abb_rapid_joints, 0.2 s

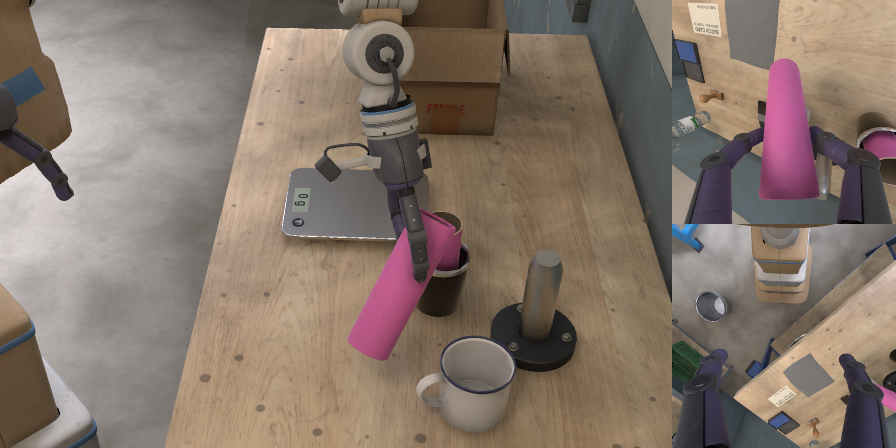R joints 132 -13 -96 89 -73 41 106, 283 27 330, 0 0 -100, 0 100 0, 126, tips 0 -74 146, 0 74 147. L joints 82 58 -73 91 -75 -10 87, 502 390 203, 41 -13 -90, -76 50 -42, 46, tips 0 35 146, 0 -28 146. Torso joints 650. Camera 1021 -185 894, -58 51 -64, 67 75 0
T_ROB_R: MoveAbsJ [131.8,-13.2,-96.3,88.8,-73.4,40.6,105.8], vmax, fine, tool0;
T_ROB_R: g_MoveTo 126.1;
T_ROB_R: Set_thumb [0.0,-74.4,146.1];
T_ROB_R: Set_index [0.0,73.6,146.7];
T_ROB_L: MoveAbsJ [82.5,58.3,-73.1,90.8,-75.3,-10.2,86.9], vmax, fine, tool0;
T_ROB_L: g_MoveTo 45.7;
T_ROB_L: Set_thumb [0.0,34.7,145.8];
T_ROB_L: Set_index [0.0,-27.6,146.3];
Set_torso [650.0];

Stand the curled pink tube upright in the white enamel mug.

T_ROB_R: MoveAbsJ [131.9,-13.2,-96.2,88.6,-73.4,40.7,105.7], vmax, fine, tool0;
T_ROB_L: MoveAbsJ [88.1,53.6,-78.9,85.2,-75.4,-15.0,72.5], vmax, fine, tool0;
T_ROB_L: g_MoveTo 30.9;
T_ROB_L: Set_thumb [0.0,24.4,143.8];
T_ROB_L: Set_index [0.0,-13.2,142.3];
Set_torso [648.7];
